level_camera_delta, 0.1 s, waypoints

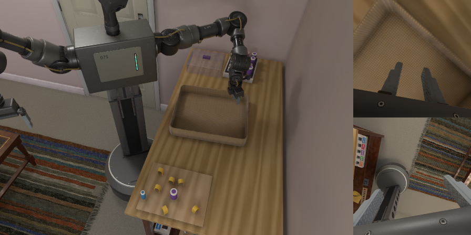R -589 722 577, 0 100 0, -96 0 -29, 110. L 357 1064 1070, 20 98 5, 26 0 -96, 35. Base. Camera 1194, 0 75 66, 100 -1 0

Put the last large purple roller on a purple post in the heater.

R501500500500500500500 L479501444501519497500 B500499500
